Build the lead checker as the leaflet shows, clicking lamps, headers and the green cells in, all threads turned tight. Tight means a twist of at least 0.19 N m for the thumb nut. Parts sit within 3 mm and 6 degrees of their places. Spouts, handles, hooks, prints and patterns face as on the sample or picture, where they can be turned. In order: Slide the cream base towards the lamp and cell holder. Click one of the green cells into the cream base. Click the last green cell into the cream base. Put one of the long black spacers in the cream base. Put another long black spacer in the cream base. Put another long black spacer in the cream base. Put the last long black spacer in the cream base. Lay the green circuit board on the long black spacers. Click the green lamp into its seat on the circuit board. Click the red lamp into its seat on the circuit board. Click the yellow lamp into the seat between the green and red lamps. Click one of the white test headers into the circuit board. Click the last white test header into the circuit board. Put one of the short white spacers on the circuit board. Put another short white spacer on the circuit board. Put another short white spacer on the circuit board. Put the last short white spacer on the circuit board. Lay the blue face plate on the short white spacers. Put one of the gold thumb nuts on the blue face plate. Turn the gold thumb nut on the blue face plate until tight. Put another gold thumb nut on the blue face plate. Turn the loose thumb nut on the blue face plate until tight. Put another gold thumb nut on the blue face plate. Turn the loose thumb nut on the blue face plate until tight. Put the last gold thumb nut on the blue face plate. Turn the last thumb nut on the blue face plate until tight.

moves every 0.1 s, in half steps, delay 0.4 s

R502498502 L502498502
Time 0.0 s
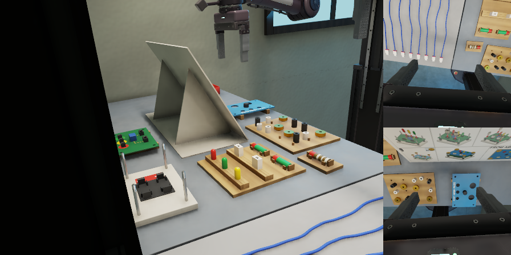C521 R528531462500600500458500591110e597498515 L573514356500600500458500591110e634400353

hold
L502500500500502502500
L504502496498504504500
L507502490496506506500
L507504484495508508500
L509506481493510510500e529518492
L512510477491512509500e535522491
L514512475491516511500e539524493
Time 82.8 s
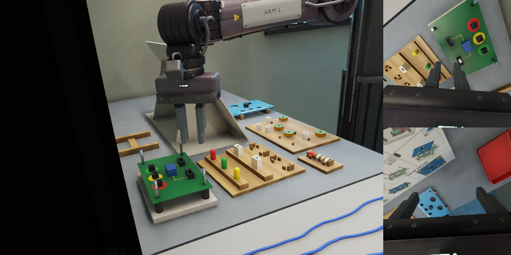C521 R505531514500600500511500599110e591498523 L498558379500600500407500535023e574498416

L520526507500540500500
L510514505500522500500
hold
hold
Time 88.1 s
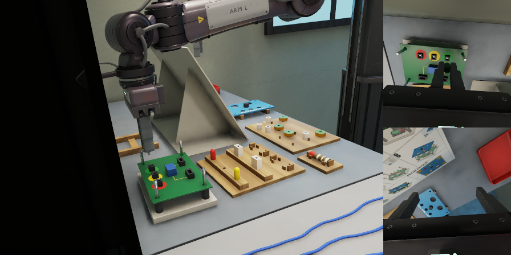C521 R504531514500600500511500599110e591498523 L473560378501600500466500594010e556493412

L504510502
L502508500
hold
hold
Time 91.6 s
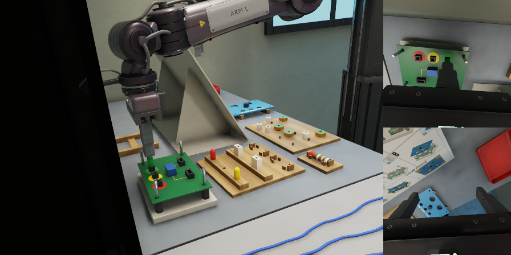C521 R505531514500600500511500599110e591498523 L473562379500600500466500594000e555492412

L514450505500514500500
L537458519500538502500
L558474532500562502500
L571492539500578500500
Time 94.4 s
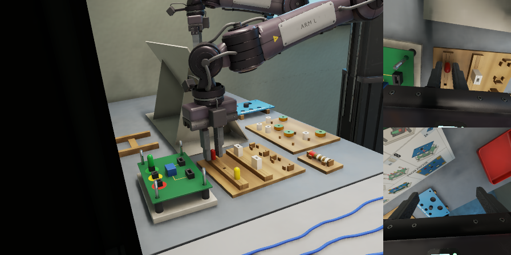C521 R504531514500600500511500599110e591498523 L505576396500600500591500540013e590499416

hold
hold
hold
L502498500
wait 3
L502478500
L502456500500498500500
L502438500500486500500
L498428498500472500500
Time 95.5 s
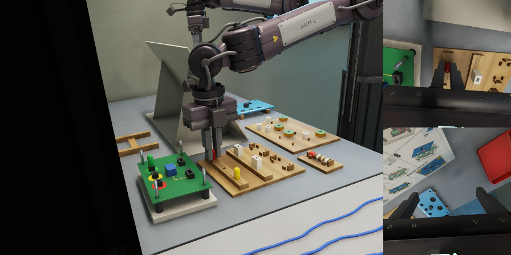C521 R504531514500600500511500599110e591498523 L505575396500600500592500540010e590499416

L485428483500454500500
L471438464500436500500
L456456445500422500500
L443474430498414500500
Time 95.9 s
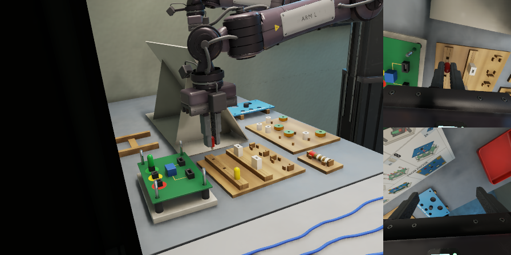C521 R504531514500600500511500599110e591498523 L505565395500600500588500547010e591499420

L439490425498414498500
L439500423500414500500
L443510426498416502500
L449516434498424502500
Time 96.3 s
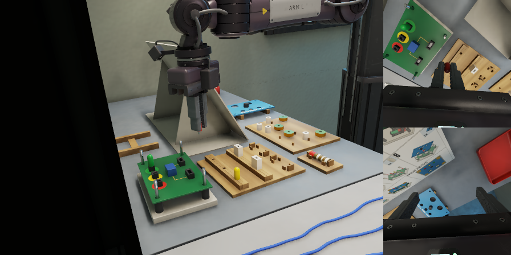C521 R505531514500600500511500599110e591498523 L497554386500600501553500585010e583499421

L461516453498442500500
L476512470498462500500
L491504487498482502500
hold
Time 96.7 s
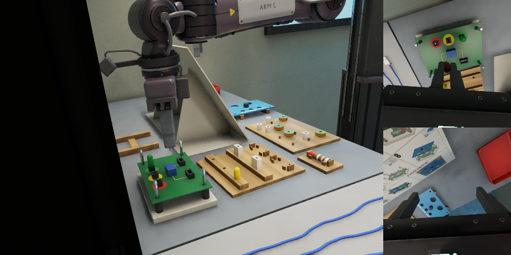C521 R504531514500600500511500599110e591498523 L483555369501600500491500600010e566496411

L504498502500500500500
hold
hold
L500512504
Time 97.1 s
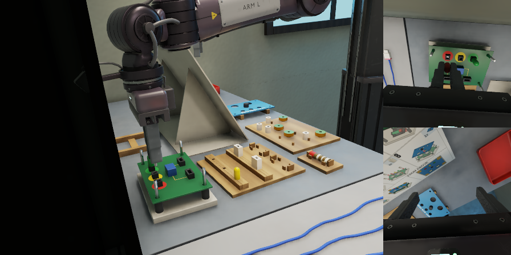C521 R504531514500600500511500599110e591498523 L478557363500600500467500594010e557493407

L500526504500502502500
L502530504
L502526504
L502520502
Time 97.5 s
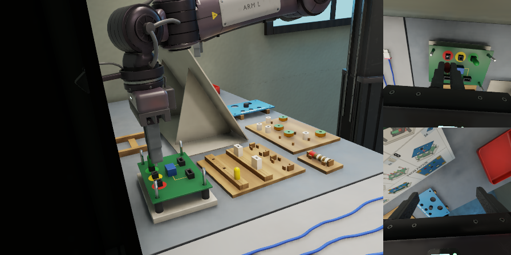C521 R504531514500600500511500599110e591498523 L478558363500600500467500594010e557493407

L502514500
L502510500
L504510502
hold
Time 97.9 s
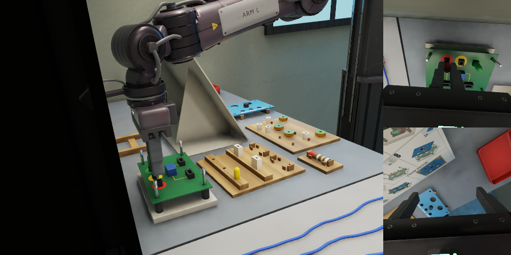C521 R504531514500600500511500599110e591498523 L478565364500600500467500595010e556492407

hold
L504496502
L504484502
L502482502
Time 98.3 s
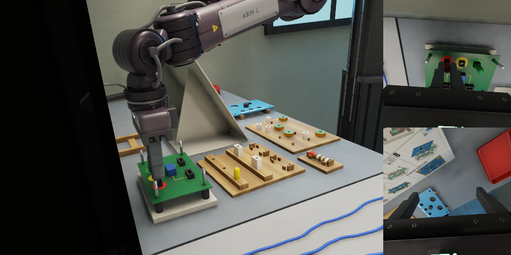C521 R505531514500600500511500599110e591498523 L478566364499600500467500595010e556492407

L504488502
hold
hold
L502502500
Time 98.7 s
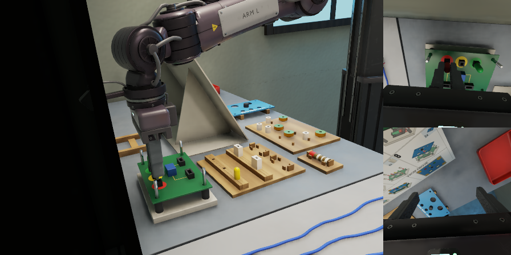C521 R504532514500600500511500599110e591498523 L478564363500600500467500595010e556492407

L500506500
L500508500
L502510502
L504510502
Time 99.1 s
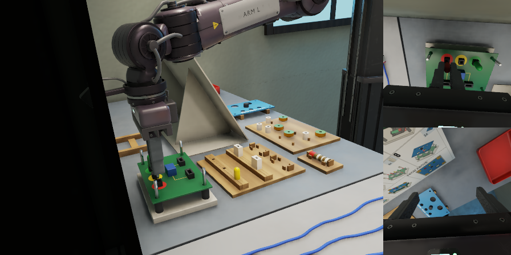C521 R505531514500600500511500599110e591498523 L478564364500600500467500595010e557493407

L504510502
L504510502
hold
hold
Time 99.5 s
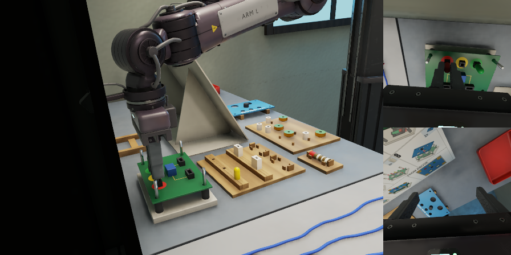C521 R504531514500600500511500599110e591498523 L478566363500600500467500595010e556492407

hold
L504500502500500500510
L504500502500500500508
hold
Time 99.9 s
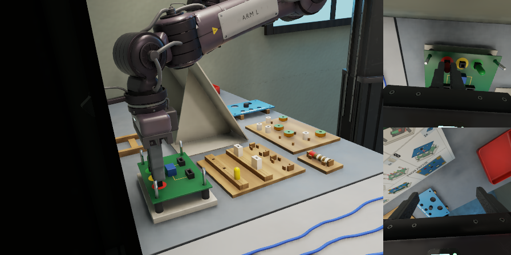C521 R504532514500600500511500599110e591498523 L478567364500600500467500595010e556492407

hold
hold
hold
L502492502
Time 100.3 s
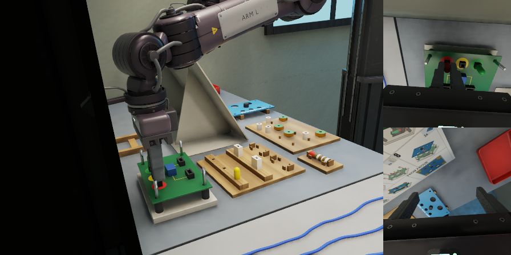C521 R505531514500600500511500599110e591498523 L478567364500600500467500595010e555492407

L502474502
L502458502
L502466502
L502482502
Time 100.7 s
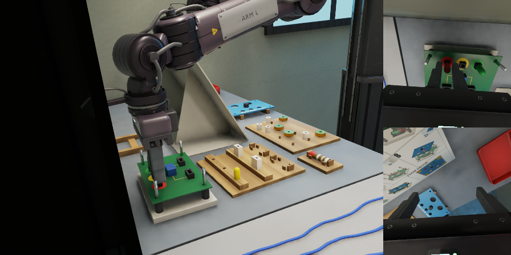C521 R504531514500600500511500599110e591498523 L478567364500600500467500595018e556492407

hold
L502496500
L502496500500500500482
hold
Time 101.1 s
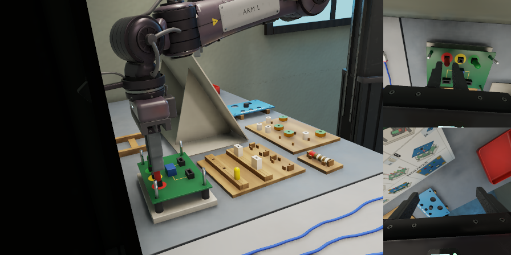C521 R505531514500600500511500599110e591498523 L478561364500600500467500595018e557493407

L502498502
hold
hold
hold
hold
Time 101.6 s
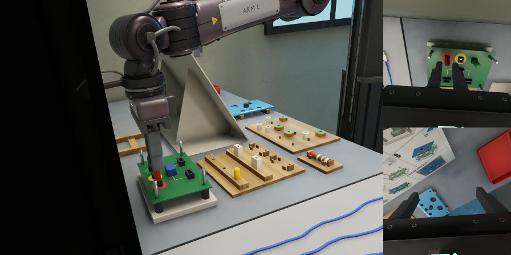C521 R504531514500600500511500599110e591498523 L478561363500600500467500595016e557493407

L502506502
L502516502
L502522502
L504526502
L504528502
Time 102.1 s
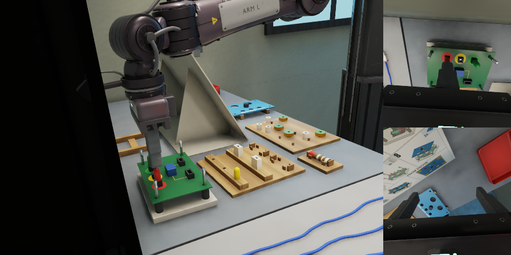C521 R504531514500600500511500599110e591498523 L478561364500600500467500595000e557493407

hold
hold
hold
L504510502
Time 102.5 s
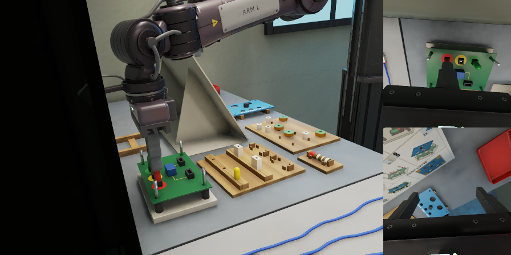C521 R505531514500600500511500599110e591498523 L478562364499600500467500594000e556492407

L508494501500500498524
L518482499500506500500
L534472498500512500500
L568480507500514500500
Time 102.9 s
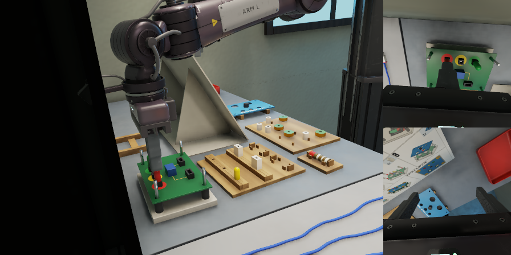C521 R505531514500600500511500599110e591498523 L478562364500600500467500594000e555492407

L593494517500512502500
L606504532
L603508540500496502500
L591522539500484500500
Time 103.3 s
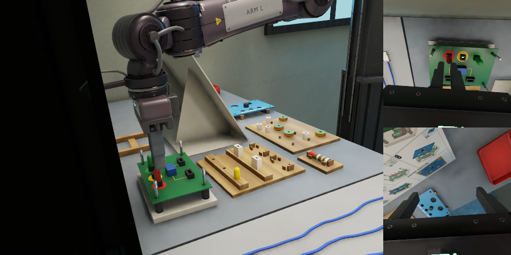C521 R504532513500600500511500599110e591498523 L481560363501600500471500596019e560494408

L578534532500478498500
L555538520500478498500
L531534510500482498500
L516520505
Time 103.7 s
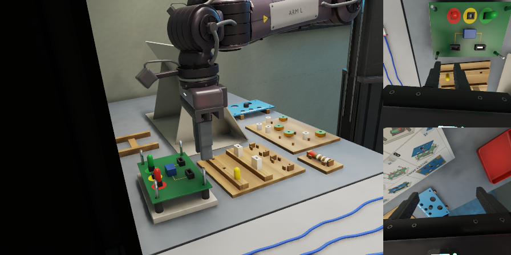C521 R505531514500600500511500599110e591498523 L503560368499600500475500597024e579499418

L506506502500498500500
hold
hold
L500512502
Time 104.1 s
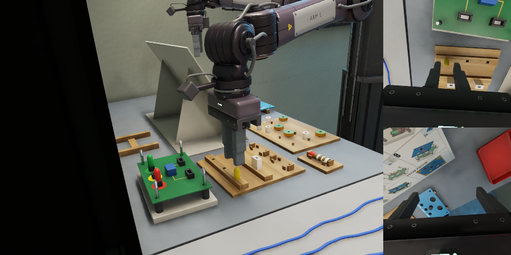C521 R505531514500600500511500599110e591498523 L515568373500600500460500592024e588499424

L500526500500500500495
L502530500
L502526500e486500505
L502514502
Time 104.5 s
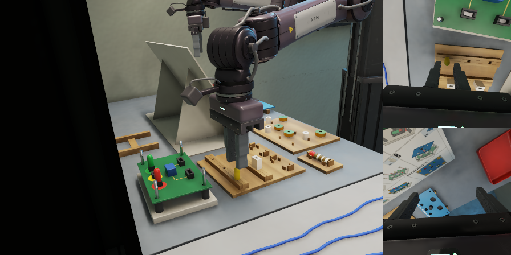C521 R504531514500600500511500599110e591498523 L516569373500600500459500591024e589499425

hold
hold
L502498500500500502481
hold
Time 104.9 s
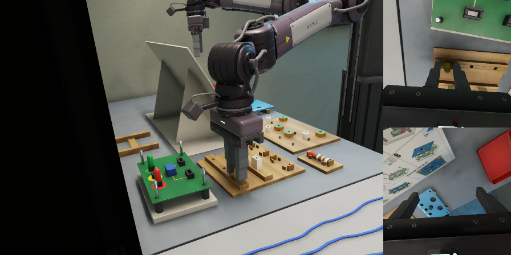C521 R504531514500600500511500599110e591498523 L515575373500600500459500591024e586499425

L502500502500500500500
hold
hold
hold
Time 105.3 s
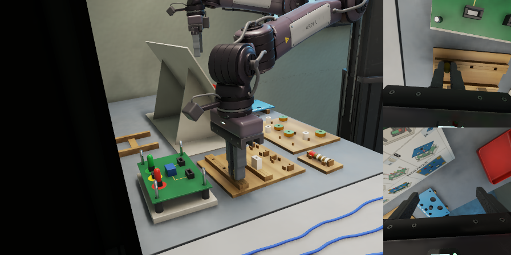C521 R505531514500600500511500599110e591498523 L515575373500600500459500591011e586499426

L502478500
L502456502500502500500
L496438502500510500500
L486430501500518502500
L460438497500520502500
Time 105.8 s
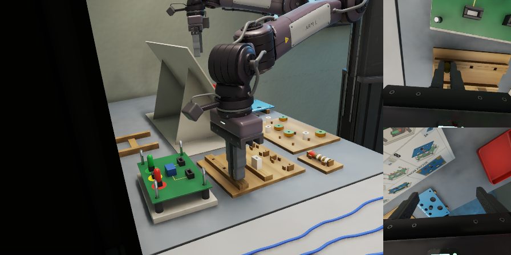C521 R504531514500600500511500599110e591498523 L515575373500600500459500591010e586499425

L430454495500520500500
L405472487500516498500
L393486480500510498500
L391494486500498500500
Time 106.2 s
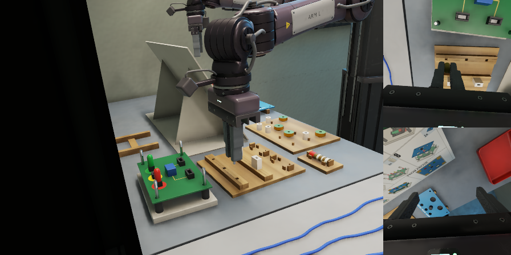C521 R505531514500600500511500599110e591498523 L514563373499600500466500594010e588499424

L398498497500488502500
L423500506500484502500
L451500508500486502500
L479500507500492502500
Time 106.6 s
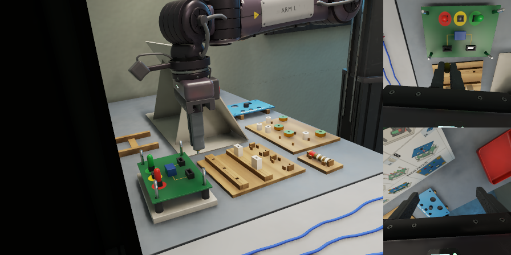C521 R504531514500600500511500599110e591498523 L494557370501600500478500597010e573498414

L496498504
hold
hold
L502514504498500500500
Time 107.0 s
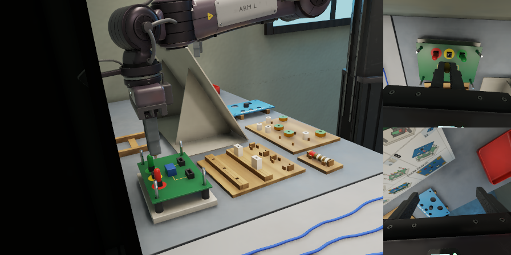C521 R504532514500600500511500599110e591498523 L476557371501600500468500595010e557493410

L502528504
L502530502
L502526502
L504520502
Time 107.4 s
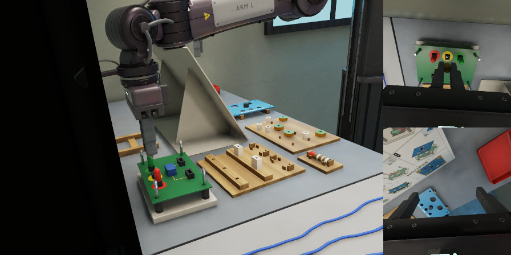C521 R505531514500600500511500599110e591498523 L475557371500600500467500594010e557493410

L504514502
L504510502
L502508502
hold
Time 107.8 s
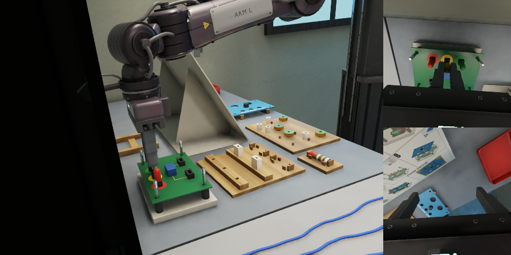C521 R504531514500600500511500599110e591498523 L475564371500600500467500594010e556493410

hold
hold
L502502502500500500510
L502502502500500500508
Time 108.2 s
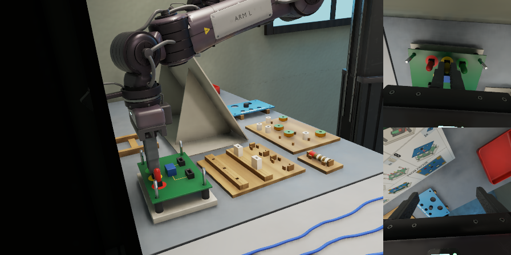C521 R505531514500600500511500599110e591498523 L475567371500600500467500594010e555492410

hold
hold
hold
hold
L504484502
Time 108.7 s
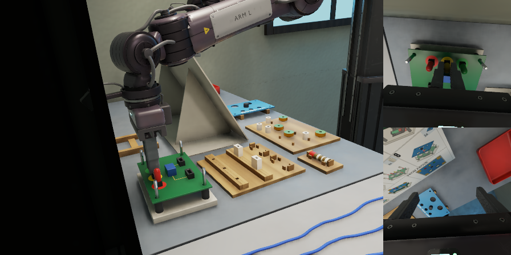C521 R505531514500600500511500599110e591498523 L475567371500600500467500594019e555492410

L504462500
L504458500
L502474502
L502488502
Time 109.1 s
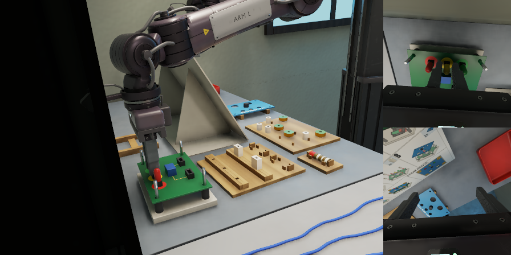C521 R504531514500600500511500599110e591498523 L475567371500600500467500594018e555492410

hold
hold
L502498502500500500482
hold
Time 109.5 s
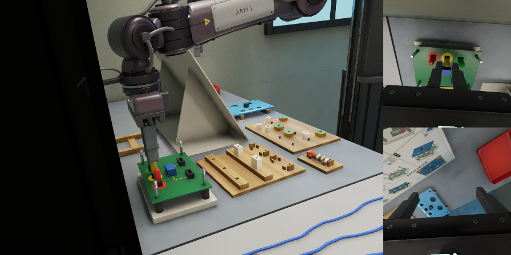C521 R505531514500600500511500599110e591498523 L475560371500600500467500594018e557493410

hold
hold
hold
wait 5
L502500500
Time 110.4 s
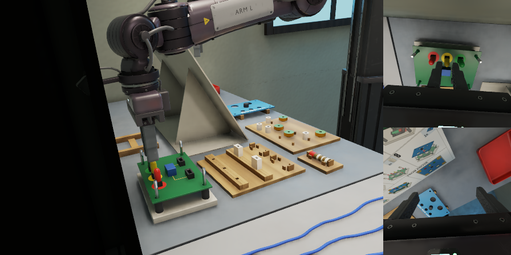C521 R504531514500600500511500599110e591498523 L475560371500600500467500594018e556493410

L502508500
L502516502
L502522502
L506528502
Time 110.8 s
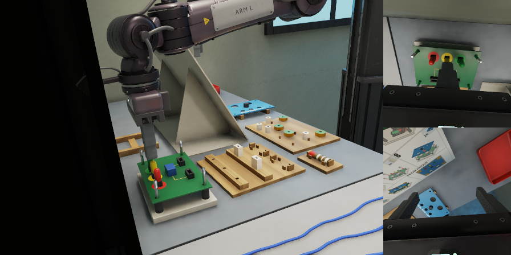C521 R504531514500600500511500599110e591498523 L475560371500600500467500594000e556493410

L506530504
hold
hold
L506506504502502498524
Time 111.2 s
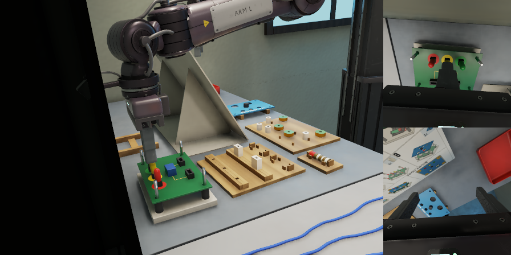C521 R505531514500600500511500599110e591498523 L475562371499600499467500594000e555492410

L510484507502510498500
L525466516500528500500
L550456530500550502500
L584470552500572500500
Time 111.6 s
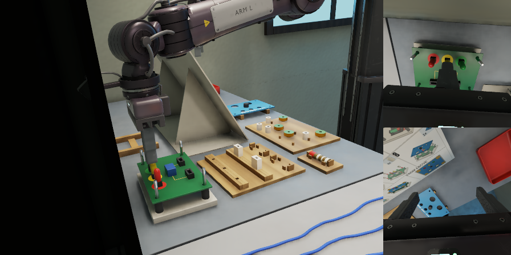C521 R505531514500600500511500599110e591498523 L475562371500600499467501594000e555492409

L605492566500588500500
L611514570500596500500
L609528568500596498500
L603540566500594498500
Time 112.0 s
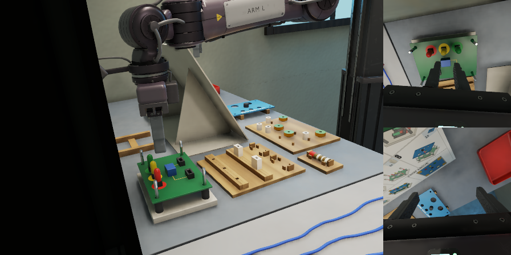C521 R504532513500600500511500599110e591498523 L482556375500600500495500600024e563496411

L596546561502590498500
L575540546502570498500
L548532530500546500500
L523518514500524500500
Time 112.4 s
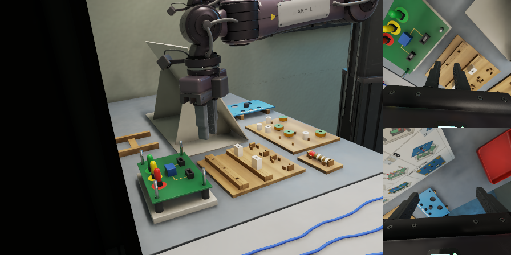C521 R505531514500600500511500599110e591498523 L506560390500600499562501578024e588499421

hold
hold
hold
L502512500
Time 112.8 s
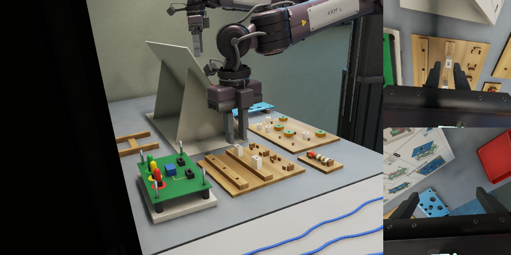C521 R505531514500600500511500599110e591498523 L520568399500600499591500541024e604496423

L502526500500500502495
L502530500
L502526498500498500500
L502516500
